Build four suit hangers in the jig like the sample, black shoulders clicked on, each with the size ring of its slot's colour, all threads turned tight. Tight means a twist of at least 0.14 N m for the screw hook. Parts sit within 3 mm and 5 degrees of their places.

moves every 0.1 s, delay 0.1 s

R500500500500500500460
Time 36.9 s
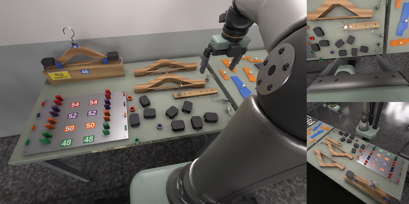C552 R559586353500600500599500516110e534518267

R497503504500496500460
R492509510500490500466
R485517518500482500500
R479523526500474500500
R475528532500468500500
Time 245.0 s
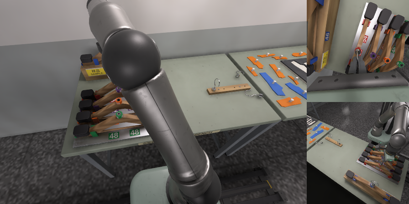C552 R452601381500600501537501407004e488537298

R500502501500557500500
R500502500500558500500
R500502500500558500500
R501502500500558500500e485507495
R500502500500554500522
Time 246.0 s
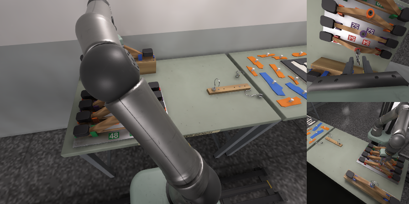C552 R452602381500600500417500445055e480540295

R500500500500453500500
R501499500500443500500
R500500500500441500500
R500500500500441500500
R500500500499441500500
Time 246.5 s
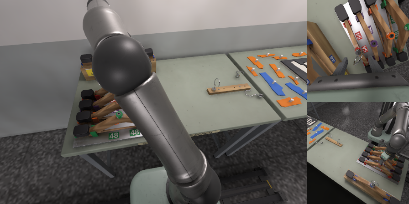C552 R453602381500600501503501400062e486537297

R499500500499441500500
R500500500500442500500
R500500500500442501500e508497503
R500500500500441500500
R500501500500441500500
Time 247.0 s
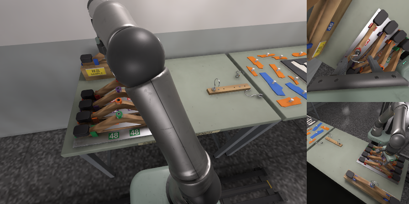C552 R452602381500600500591500458062e492536300

R500500500500441500500
R500500500500441500500
R500500500500442500500
R500500500500442500500
R500500500500441500500
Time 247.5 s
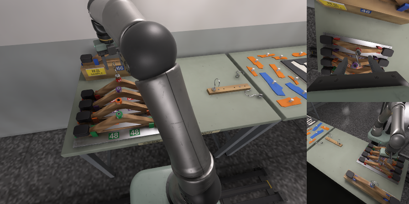C552 R452602381500600500577500563062e497535303

R500500500500441500500
R500500500500442500500
R500500500500441500500
R500500500500441500500e505500503
R500500500500442500500
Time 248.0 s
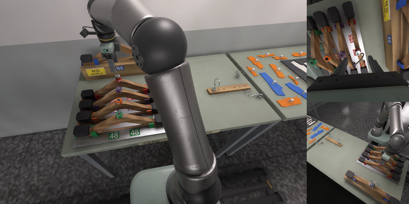C552 R452602381500600500477500597062e501534306

R500500500500442500500
R501500500500441500500
R500500500500441500478
R500500500500442500500
R500500500500445500460
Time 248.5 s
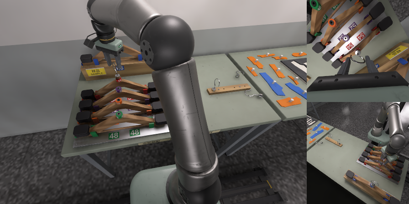C552 R452602381500600500403500523040e506535309

R500500500500466500460
R500500500500488500500
hold
hold
hold
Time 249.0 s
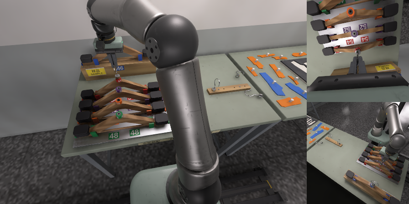C552 R452602381501600500400501492004e507535310

R500500500500523500500
R500500500500546500500
R500500500500555500500
R499500500500555500500
R499500500500555500500e490499493
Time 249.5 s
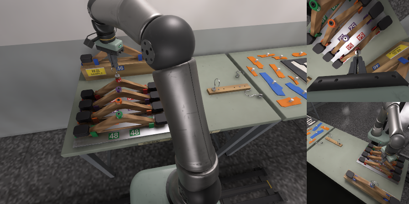C552 R452602381500600499422500563004e504535308

R500500500500555500500
R500500499500554499500
R499500500500555499500
R499500500500555499500
R499500500500555500500
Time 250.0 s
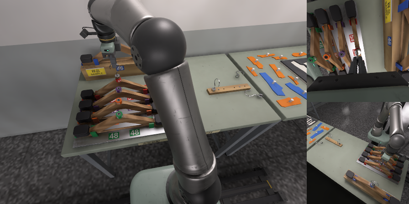C552 R452602381500600500514501599004e500535305

R500501500500555500500
R499500500500554500500
R500500500500555500500
R500500500500555500500
R500500500500555500500e489502494
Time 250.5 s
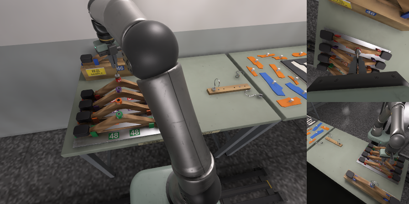C552 R452602381499600500593501538004e496535302

R500500500500554500500
R500500500500555499500
R501501500500555500500
R501501500500555500500
R501501500500555500500
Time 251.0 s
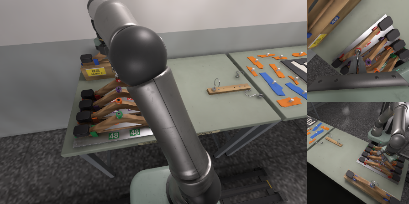C552 R452602381500600501580501439004e491536299

R500501500500554500500
R500501500500554500500
R500501500500555500500e487505495
R500501500500555500500
R500501500500555500500
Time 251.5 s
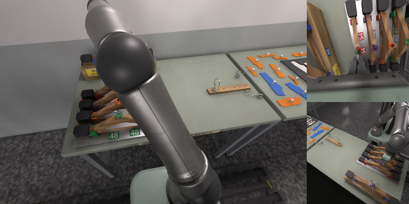C552 R452602381500600501488501401004e485538297

R500501500500555500500
R500501500500555500500
R500501500499550500522
R500501500499531500500
R500500500500511499500
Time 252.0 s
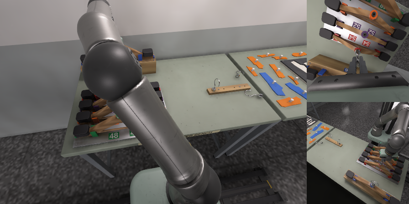C552 R452602381500600500416500446026e480540295

hold
R500500500500496500536
R500500500500475500500
R500500500500453500500
R500500500500443500500e510495503
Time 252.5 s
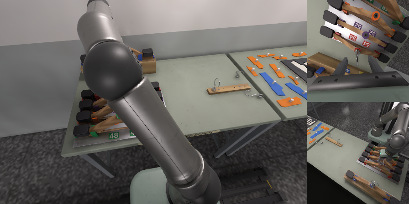C552 R452602381500600500439500421062e482539296

R500500501500442500500
R500500500500441500500
R501500500500441500500
R500500500500442500500
R500500500500441500500
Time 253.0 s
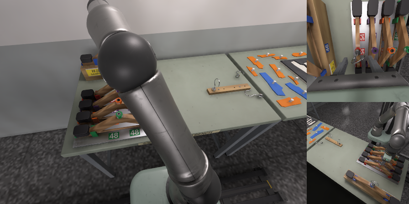C552 R452602381500600501544500410062e489536298

R500500500500441500500
R500500500499441500500
R500500500499441500500
R500500500500441500500e507498503
R500500499500442500500
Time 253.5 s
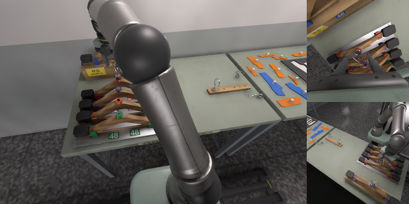C552 R453602381500600500600500500062e494535301

R499500500500441500500
R501500501500442500500
R501500500500441500500
R500500500500441500500
R500500500500441500500
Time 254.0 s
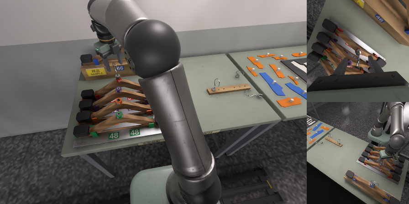C552 R453602381500600500544500590062e499534304

R500500500500441500500
R500500500500441500500
R500500500500442500500
R500500500500442500500e505501504
R500500500500441500500
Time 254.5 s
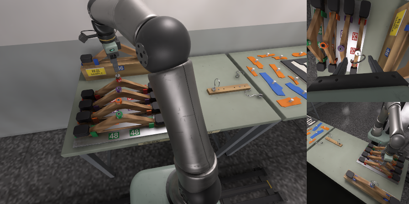C552 R453602381500600500439500579062e503534307

R499500500500441500478
R500500500500441500500
R500500500500446500460
R500500500500466500460
R500500500500488500500
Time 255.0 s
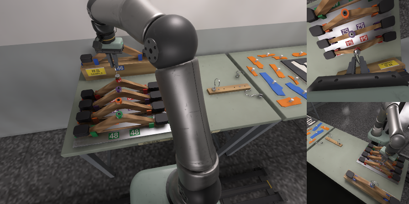C552 R452602381500600500400500496004e507535309

hold
hold
hold
R500500500500525500500
R500500500500549500500
R500500500500558500500
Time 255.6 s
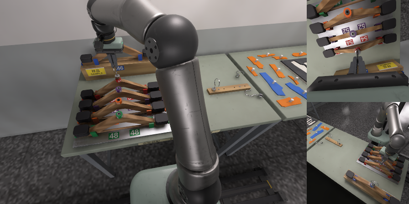C552 R452602381500600500402500519004e506535309

R499500500500559500500
R499500499500559500500e489499493
R499501499500559500500
R498501499500559499500
R498501500500559499500
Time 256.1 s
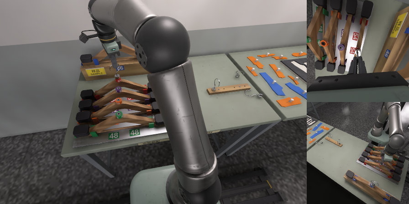C552 R453602381499600500474500597004e501534305

R498501500500558499500
R498501500500559500500
R498501500500559500500
R498501499500559500500
R499500500500558500500
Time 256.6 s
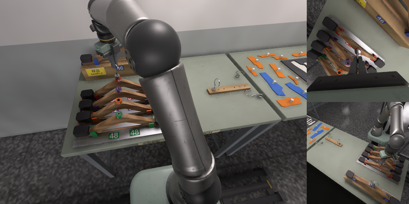C552 R453602381500600500575500566004e497535303

R499500500500558500500
R500501500501559500500e488501493
R500501500501559500500
R501501501500559500500
R501501501500559500500
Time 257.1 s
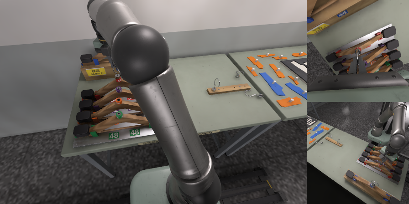C552 R452602381500600500592500462004e491536300

R501501500500559500500
R501501500500559500500
R501501500500559500500
R501501500500559500500e487505494
R501501500500559500500
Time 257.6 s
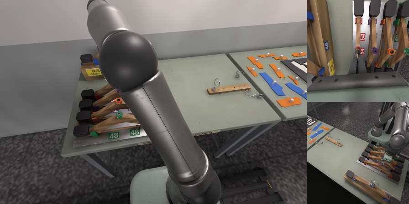C552 R452603381500600500506500400004e486538297

R501501500500559500500
R501501500500559500500
R501501500499555499522
R501501500499534499500
hold
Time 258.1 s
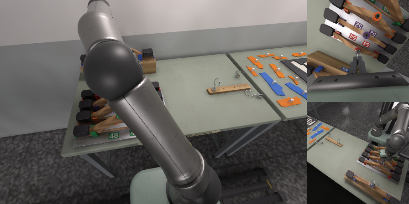C552 R453603381500600500417500445018e480540295

hold
R500499500500496500536
R500500500500475500500
R500500500500453500500
R500500500500443500500
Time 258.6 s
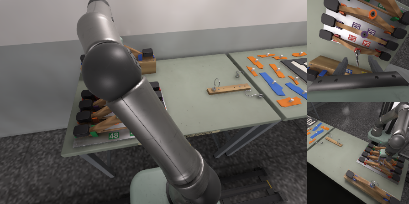C552 R453603381500600500431500428062e482539296

R500500500500441500500e509495503
R500500500500441500500
R499500500500441500500
R501499501500441500500
R500500500500442500500
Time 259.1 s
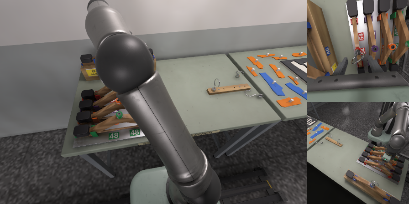C552 R452603381500600500534500406062e488537298

R500501500500442500500
R500500500500441500500
R500499500500441500500
R500500500500441500500
R500500500499442500500
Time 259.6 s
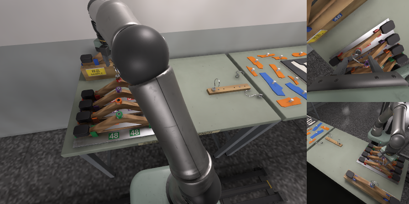C552 R452603381500600501599500489062e494535301

R500500500499442500500
R500500500500441500500e506500503
R500500500500441500500
R499500500500442500500
R500500500500441500500
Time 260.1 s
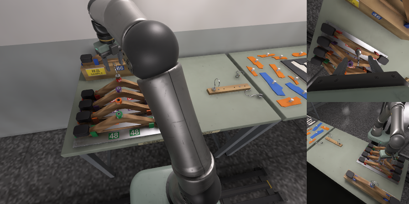C552 R452603381500600500554500584062e498535304

R500500499500441500500
R500500500500441500500
R500500501500442500500
R500500500500442500500
R500500500500441500500
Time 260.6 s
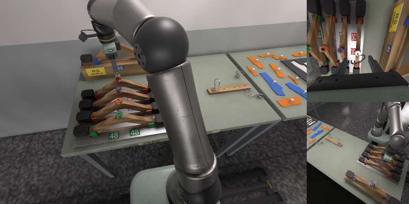C552 R452603381500600500448500586062e503535307

R500500500500441500478
R500500500500441500500e506500504
R500500500500445500460
R500500500500466500460
hold
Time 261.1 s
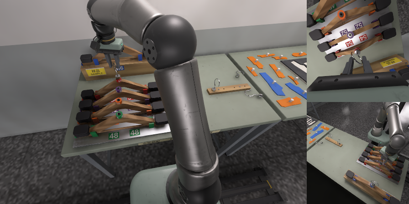C552 R452603381501600500400501498004e507535309

hold
R500500500499500500500
hold
hold
hold
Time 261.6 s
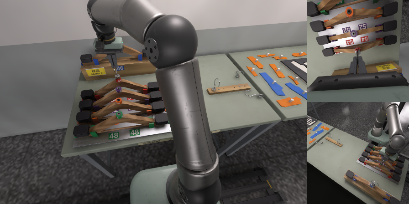C552 R452603381501600500400501494004e507535310

R500500500500525500500
R500500500500549500500
R500501499500558500500
R500501499500559500500
R500501500500559500500
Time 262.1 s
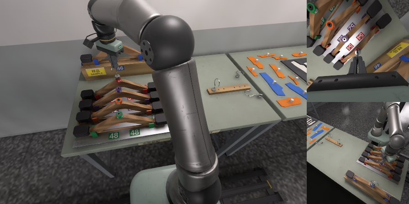C552 R453603381500600500427500568004e504534307

R499501500500558500500
R499501500500559499500
R500501500500559499500e488501493
R499501500500559500500
R499501500500558500500
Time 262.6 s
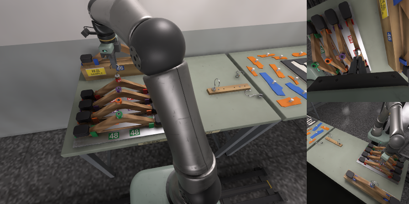C552 R453603381500600500529500596004e499534304

R499501500500558500500
R500501500500559500500
R500501500500559500500
R500501501500559500500
R500501501500559500500
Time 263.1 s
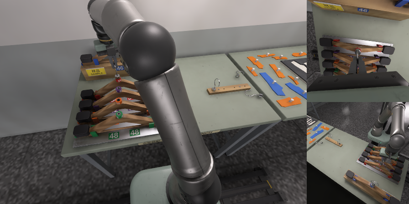C552 R452603381500600500599500516004e495535302

R500501501500559500500
R501501500500559500500e488502493
R501501500500559500500
R501501500500559500500
R501501500500559500500
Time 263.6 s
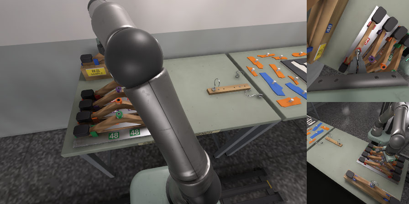C552 R452603381500600500558501418004e489536298

R501501500500558500500
R500501500500558500500
R500501501500559500500
R500501500500559500500
R500501500500559500500
